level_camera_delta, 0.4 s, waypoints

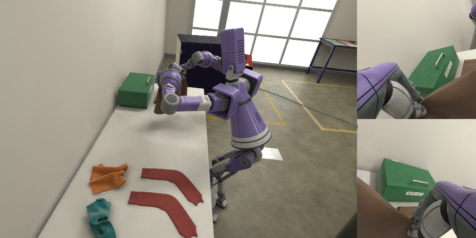R 72 668 1601, -9 100 1, -76 -7 65, 2, tips 16 32 125, 22 49 125, 8 50 126, -13 48 122. L -58 668 1475, -12 97 23, 66 24 -71, 0, tips 18 -34 124, 22 -51 126, 2 -48 125, -13 -47 122. Base. Camera 991, 5 54 84, 100 -9 0

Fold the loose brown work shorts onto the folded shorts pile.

R517495502501523501498t505539482i496478488m497487493r500500499 L489496531504523505500t502463482i496525488m503509495r500500499 B500500500
